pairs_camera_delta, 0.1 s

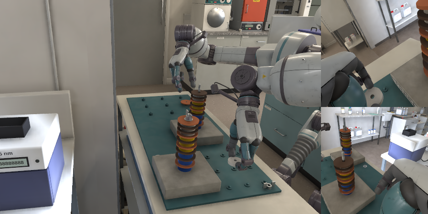R 108 -90 1115, 28 96 8, -68 25 -69, 44, tips 21 14 153, 21 102 155, 9 54 92. L 220 165 775, -17 93 33, -10 -35 93, 20, tips 25 -29 134, 25 -85 135, 8 -55 81. Camera 506, 3 -92 -39

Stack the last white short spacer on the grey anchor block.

R: position x=+9 y=-3 z=+58 rotation rx=+0.6 ry=-0.1 rz=-0.1 grip=+1 thumb thumb_x=+0 thumb_y=+0 thumb_z=+0 index index_x=+0 index_y=+0 index_z=+0 middle middle_x=+0 middle_y=+0 middle_z=+0 | L: position x=-2 y=-20 z=+12 rotation rx=-0.2 ry=+8.8 rz=+3.5 grip=-3 thumb thumb_x=+0 thumb_y=-2 thumb_z=-1 index index_x=+1 index_y=+4 index_z=-1 middle middle_x=+0 middle_y=+0 middle_z=+0
